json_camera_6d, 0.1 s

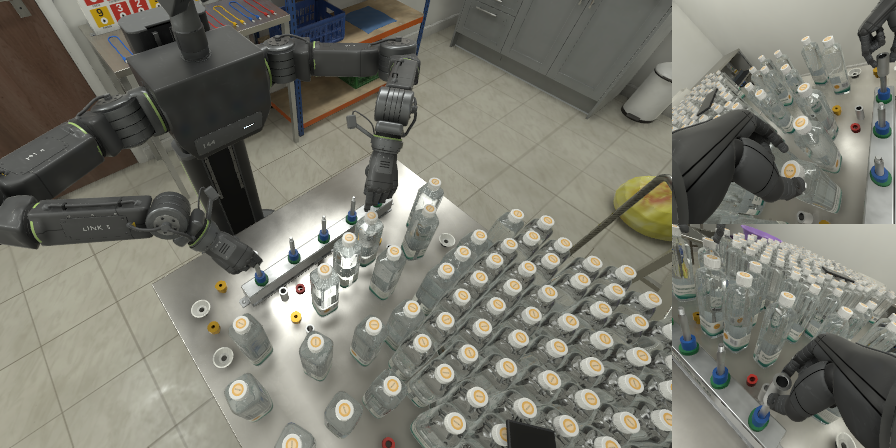R -184 74 736, 18 31 93, 82 48 -31, 8, tips 13 25 104, 13 53 105, 6 38 53, -9 35 47, -18 35 43. L 69 -56 739, -17 55 82, 4 -82 57, 21, tips 13 -16 105, 13 -63 106, 5 -36 62, -8 -34 55, -18 -33 50. Base. Camera 823, 3 -57 -82
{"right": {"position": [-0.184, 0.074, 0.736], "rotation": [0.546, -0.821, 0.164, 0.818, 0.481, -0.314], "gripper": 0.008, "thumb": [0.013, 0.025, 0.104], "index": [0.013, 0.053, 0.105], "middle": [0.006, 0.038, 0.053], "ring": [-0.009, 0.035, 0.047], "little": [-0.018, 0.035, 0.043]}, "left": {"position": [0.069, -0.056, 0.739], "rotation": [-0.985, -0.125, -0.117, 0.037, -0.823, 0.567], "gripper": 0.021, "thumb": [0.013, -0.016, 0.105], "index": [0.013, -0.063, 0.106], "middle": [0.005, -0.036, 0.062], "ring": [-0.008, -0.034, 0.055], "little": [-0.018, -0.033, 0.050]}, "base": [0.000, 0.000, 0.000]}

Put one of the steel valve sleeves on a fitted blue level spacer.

{"right": {"position": [-0.185, 0.090, 0.758], "rotation": [0.546, -0.821, 0.165, 0.818, 0.481, -0.315], "gripper": 0.000, "thumb": [0.014, 0.039, 0.099], "index": [0.015, 0.040, 0.101], "middle": [0.006, 0.038, 0.052], "ring": [-0.009, 0.035, 0.047], "little": [-0.018, 0.035, 0.043]}, "left": {"position": [0.069, -0.056, 0.739], "rotation": [-0.985, -0.125, -0.117, 0.037, -0.823, 0.567], "gripper": 0.021, "thumb": [0.012, -0.016, 0.105], "index": [0.013, -0.063, 0.106], "middle": [0.005, -0.036, 0.062], "ring": [-0.008, -0.034, 0.054], "little": [-0.017, -0.033, 0.049]}, "base": [0.000, 0.000, 0.000]}
